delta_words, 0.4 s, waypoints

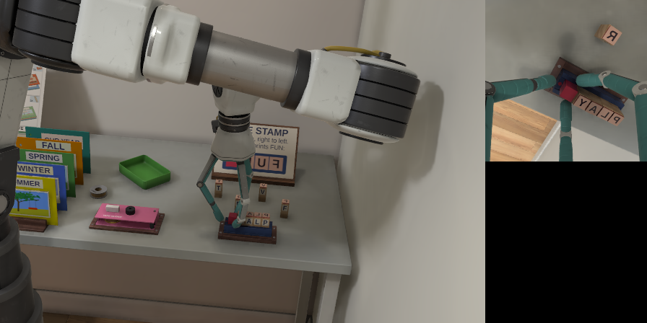R 19 639 951, 3 100 -1, 100 -3 -8, 30, tips 0 -21 199, 19 10 199, -19 10 199. Base. Camera 1358, 3 47 88, 100 -7 0

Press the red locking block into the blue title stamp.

R right 22 up 19 near 1 ccw 1 tipleft 2 close 1i500500500m500500500 B500500500
